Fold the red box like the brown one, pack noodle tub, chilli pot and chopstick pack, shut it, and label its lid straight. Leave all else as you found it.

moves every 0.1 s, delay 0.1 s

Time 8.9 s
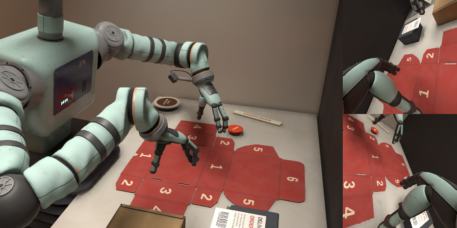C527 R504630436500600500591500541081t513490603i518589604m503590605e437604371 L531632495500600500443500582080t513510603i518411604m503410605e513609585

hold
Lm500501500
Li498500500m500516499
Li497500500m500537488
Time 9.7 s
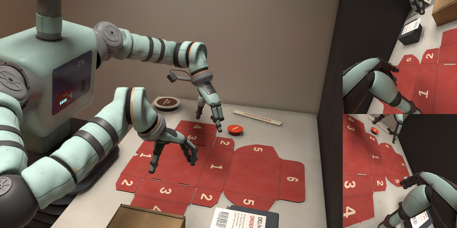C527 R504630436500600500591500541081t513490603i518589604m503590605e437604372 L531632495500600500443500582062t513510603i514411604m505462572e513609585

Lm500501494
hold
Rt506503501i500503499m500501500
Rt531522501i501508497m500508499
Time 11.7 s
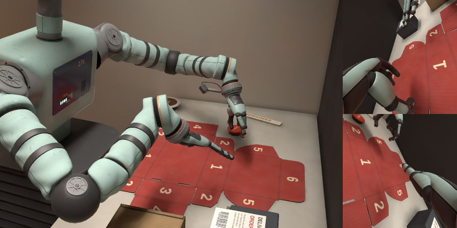C527 R525648461510599493598492520023t548587562i522619584m503627588e462621398 L558649509508599491469511595034t513493598i513428599m505464562e504621591

R525523535498509495500 L533521520498511495500t500499500i500501500m500500501
R525522535498509494500 L534520519498511495500t501490499i501510498m500500498
R525522534498508494500 L534520519498511495500t500502499i500499499m501500500
R525523534498508494500 L523518513499508496500t500495499i500505498m500500499
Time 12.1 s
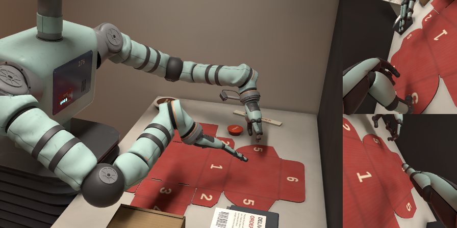C527 R539660478516598487599485505023t547587562i522619584m503627588e469627419 L576660519513598484489517598021t514485597i514438597m505463561e507624583

R525523534498509494500t499501500 L508515505t499510498i499489499m500500502
R517525525499506496500t501500500 L500513500501501498500t500501500i500499499m499500500
R506529511e500502520 L498513499t500493499i501507498m500500498
R500528501e498503508 L498509499t500505499i500495499m500500501
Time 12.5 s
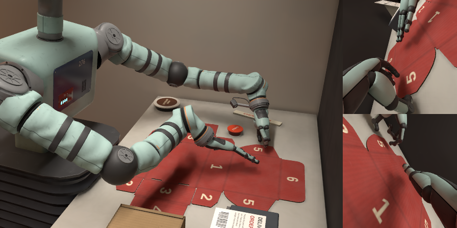C527 R547672488519597483598480497023t547587562i522619584m503627588e472628435 L579667521514598483493518598025t513487596i514435596m505464561e507627580

R499523499501500499500e497504506 Lt500508499i499492500
R500515499t499500500i501500499m501502498e498503504 Lt501511500
R500510498i502499501m502500500 Lt501511500
Ri502496504m502499501 L501503500t502510501
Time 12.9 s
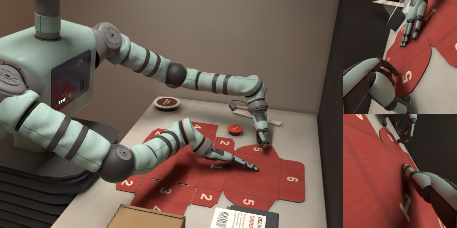C527 R547677489523596484597476497027t547587562i521623578m502631583e471629437 L578668520515598484493517598032t511490594i513427596m505464563e507627579

R501506498i502496504 Lt502510501
R501506498t499500501i503496504m502498502
R501507498t501500501i503495505m503497503 L499503498t502509501
R501508498t499500501i503495505m503497503 L498503494
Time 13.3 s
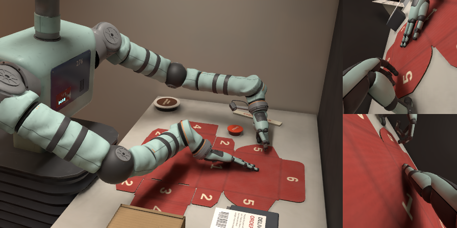C527 R547678489525596484597475497027t547588562i521623578m502631583e470629436 L578668520515598484493517598037t512495593i513427596m505464563e507627579

Rt500500501i503494505m503497502 L498502491
R501508498m503496503 L498502490t503503502
Ri504494505m503496502 L498502491t504500502
Ri504493507 Lt504498502
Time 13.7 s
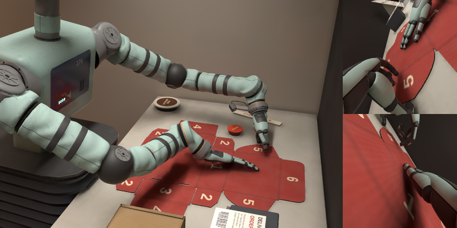C527 R547678489525596484597474497027t546588561i521623577m503632581e470630436 L578667517515598485493516598043t511501594i513427596m505464563e508627578

Rm504494505 L499502498495500500500t504497502
Rt500498503i504492508m503494507 L499499499490501499500t504496501
Ri504492509m503494507 L499497500486502499500t504496501
Rt500498504m503494508 L498495500483502499500t504496500
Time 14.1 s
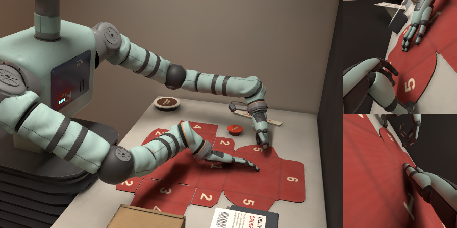C527 R547678489525596485597475497026t547588561i522623576m503631581e470630436 L577666517515596476494525597040t512498595i513427596m505464563e506629578

Ri504492510m503493508 L498493499482502498500t504495499
Ri504491510m503493508 L498491498483502498500
Rm503493508 L498487494488501499500t504494498
Rt501498503i504491510m504493509 L497484489494501500500t504493498
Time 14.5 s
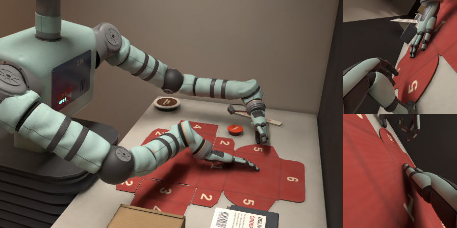C527 R548678489525596485596474496026t546588562i522622578m503630582e470630436 L577662517516587453498548588040t512498596i513427596m505464563e503633578

Ri505491510m504493509 L496483485
Rt502497503 L495483483t505493498
Rt502497503i506490511m506492509 L495486482
Rt503497503i507491509 L495490479t506493498
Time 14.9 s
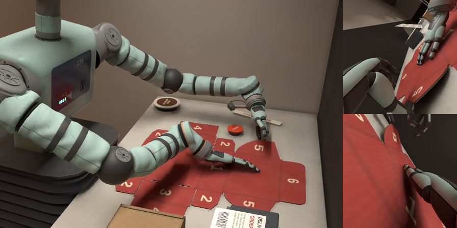C527 R547678488525595485596474495026t544588563i520622579m502630583e470630436 L576655513516586452499548588038t510496594i513427596m505464563e504631579

Rt504497502i507490510m506492509 L497499487t507494498
Ri508489511m507491510 L502510503
Rt504497502m507490511 L505510514t507500502
Rt502498502 L505502517t506502503
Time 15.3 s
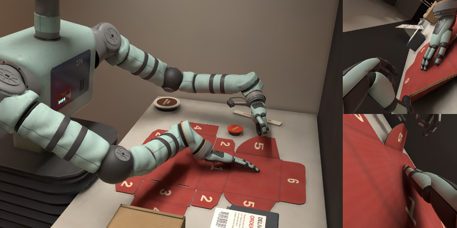C527 R548678488525596485596474495027t545587563i522622579m503631584e470630436 L576655513516586452499548587032t513490592i513427596m505464563e504631579

Rt503498501i507488511 L504489515t504502502
Ri507488511m506489511 L502478510t497503502
Rt503499501i507488512 L501480504t496502501
Rt503499501i507488512 L501491501t496502500
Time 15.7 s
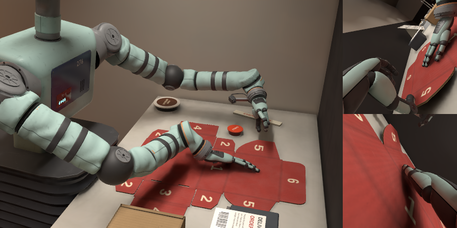C527 R548678488526595484596473495027t546587563i522622580m504630584e470630436 L577649518516586451499550587035t516493595i513427596m505464563e505628582

R498509501t504499500i507487512
Rt503498501
Rt503498501m506489510 L500499500t499500500
Rt502499500
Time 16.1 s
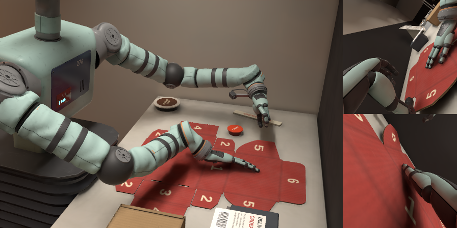C527 R548678488526595484596473495027t548586563i522622580m504630585e470630436 L578648518516586451499550587036t513494595i513427596m505464563e505628582

Li500499500
Lt514492503i500493501m500500506
Ri507486512 Lt536474500i503478501m499488529
Rm506489511 Lt545455488i507462492m498450542
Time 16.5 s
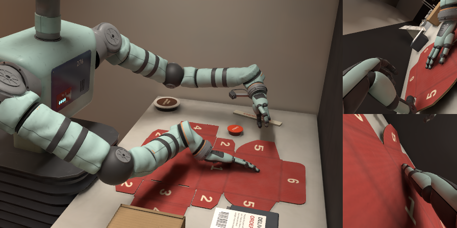C527 R548678488526595484596473495027t548586563i522622580m504630584e470630436 L578648518516586451498550587032t538480598i514411598m504459584e505628582

Rt501500500i507485513m506488511 Lt531442474i507466488m499414518
Lt503441466i507480489m500425495
Rt499500500m506488512 Li504490492
Rt499500500m506488512 Lt485481489i502495495m500489492
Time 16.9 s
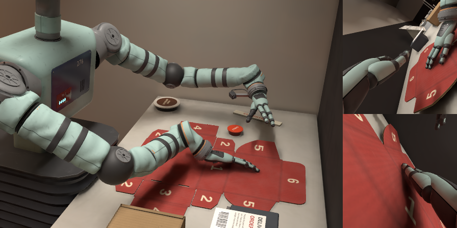C527 R548678488526595484596473495026t548587563i522622580m504630584e470630436 L578648519516586451498550587025t555417562i522381584m504377591e505628582

Rt499501500i507485514 Lt491496501i501501501m500508505
Rt499501500i507484514m506487512 Lt493506509i502508508m500550516
Lt490512514i502519515m501583491
Lt483517513i502521515m501574456
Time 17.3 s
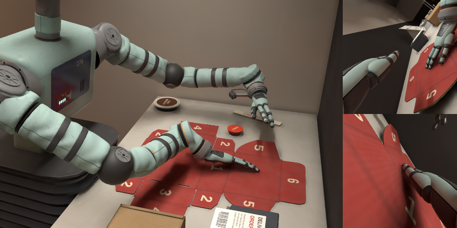C527 R548678488526595484596473495026t547587563i522621580m504629585e470630436 L578648519516586451498550587000t545420571i524390592m502429605e505628582

Ri507484514m506487512 Lt483513508
Lt488508504i500509504m500508473
Ri507483514m506487512 Lt494503501i500505502
Lt498502501m500500495
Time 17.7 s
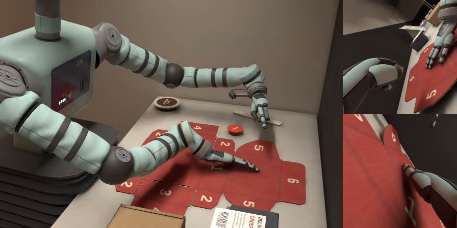C527 R548678488526595484596473495025t547587563i522621581m504629585e470630436 L578648518516586451498550587000t528433579i524407602m504467558e505628582

R499507501m506486512 L500501504501500501500t500502500m500499496
R503499500 L500507516504498503500t500502500
R503490500m506487512 L500513527507497506500t500501500m500499498
R491482503i506485511m505488510 L501516530509498507500m500500499
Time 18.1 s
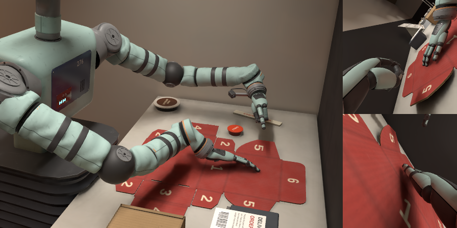C527 R549675488524596484597475496018t547587563i526614588m507622592e471628436 L578652525512589457494544589000t528435579i525407602m504466554e504627585

R475478507i504487509m503491507 L501517527509498507500
R458484514i502493505m499500500e491512498 L500518523507497506500
R447492521499500501500i497509494m495510492e485519505 L500521520505498505500
R446496523499500499500i495514490m495512490e482523511 L501524517500499502500
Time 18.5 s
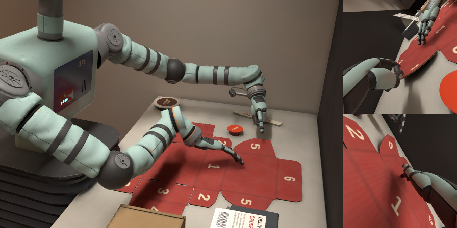C527 R533669495522596484597478497012t547587563i529605595m508619595e467634435 L579661537505594466487534593000t528435579i525407602m504466554e505625586

R450498522i494513490m496508492e482521513 L501525512495499499500
R454499520500500500500i495508493m498505494e489511511 L499522501495500499500
R457499518500500499500i497505494m499503497e497502509 L497517492497500499500
R461499514e499500508 L497508492
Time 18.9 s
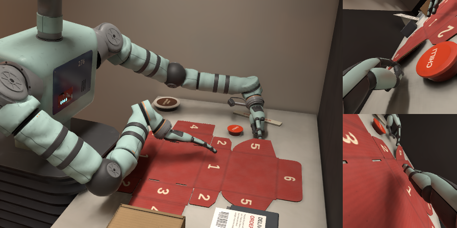C527 R513669504524596484597475497023t547587563i522619583m504628586e462640439 L579672538506591460487541591000t528435579i525407602m504466554e505628581

R463499512500501499500i500502498e497503510
R466503511e491508510
R470508509e487512509
R477515506
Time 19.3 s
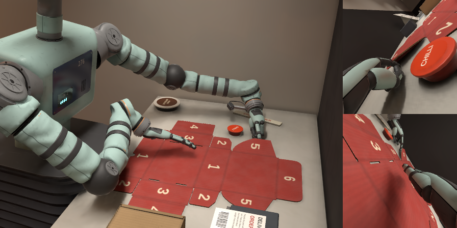C527 R497672510525595484596474496025t547587562i522621581m504629586e458644443 L579672537506591460487540591000t528435579i525407602m504466554e505629581

R484521503
R491520502
R497516500
R499509499i501500500
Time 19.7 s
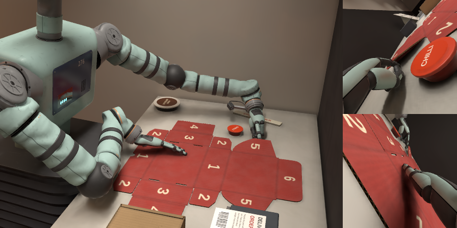C527 R494678511527595484596472496027t546588561i521624578m503632582e455646444 L579672537506591460487540591000t528435579i525407602m504466554e505629581

R499506499
Ri502497504
Ri502496505m502496505
Rt501498503i502495506
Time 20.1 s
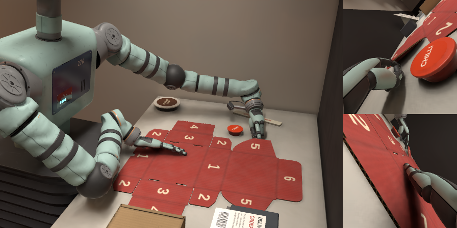C527 R494679511528595484596471496027t546589560i522624576m503632581e455646444 L579672537506591460487540591000t528435579i525407602m504466554e505629580

Ri502494507m502495506
Rm502494507 L499498500
Rt501497504i502493508m502494507 L499497500
Ri502491510m502493508
Rt501497504
Rt501497505i503491510m503493508
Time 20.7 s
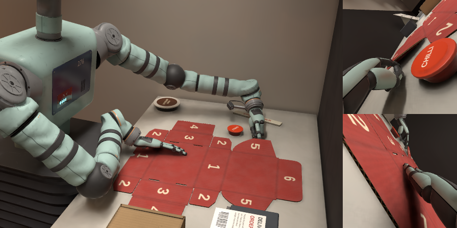C527 R495679511528595485596471496027t547588561i522623578m503631583e455646444 L579672537506591460487540591000t528435579i525407602m504466554e505629581

Rt500497505i503492509m503493508
R499506499i503492509m503492509 L497499495
R499508499498499504500i503491509m502492509 L492500488
R499509499i503490510m502491509 L491501483499502500500
Rm503491510 L495501481497505500500
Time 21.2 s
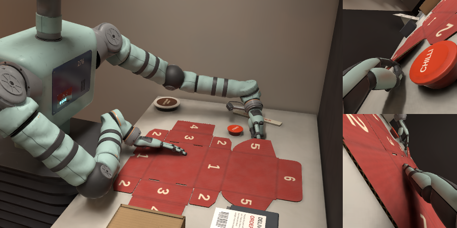C527 R495679511530594485595470496026t546588562i522622579m503631584e455646444 L576673533506591460488541591000t528435579i525408602m504466554e503631581

L498499480496507500500
Rt500497505m503490510 L498497481496507500500i499500500
Rm503491509 L498492486495507499500
Rt500497505i503490511m503491510 L498485493494506499500
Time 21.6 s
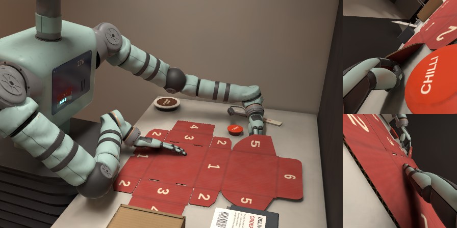C527 R495679511530594485595469496026t546588562i522622579m503630584e455646444 L575672525501588453498547588000t528435579i524408602m504466554e507630574

Rm503489511 L496478497493506500500i500499499
Rt501496505i503488512 L494473498493507501500
Ri503489511 L491470499494508501500
Rt501496505i503489511 L486467501494509500500i501496498
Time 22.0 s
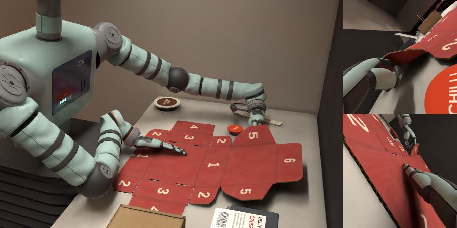C527 R495679511530594485595469496026t546587562i522622580m503630585e455646444 L573663524496584445506555583000t528435579i524412603m504466554e508628575

Rt500497505i503488511m504489510 L482465502496509500500
Rt500497505 L479467504499509501500i501495498e494499513
Ri503487512m504489511 L476471505501507501500
L472474506502505500500i501494498
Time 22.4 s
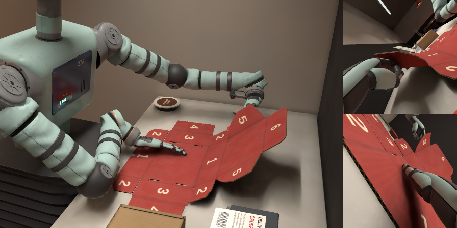C527 R495678511530594485595469496025t546587563i522621580m503629585e455646444 L565649526489582443516558580000t528435579i524412603m504466554e505628582

L468478507503504500500i501493498
Ri504487512 L466482507504503499500
Rt501497504m504488511 L464487507505502499500i502492497
L463491507505502499500i502492497
